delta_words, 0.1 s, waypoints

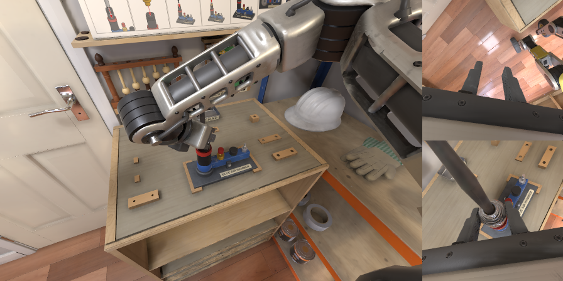R -21 289 323, 35 70 62, 87 1 -50, 42. L -363 230 111, 0 100 0, 85 0 -53, 35. Base. Head -13 44. Camera 469, 0 69 72, 100 0 0

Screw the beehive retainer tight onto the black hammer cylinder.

R tipaway 0 open 12 L right 0 tipaway 0 B500500500 E497500
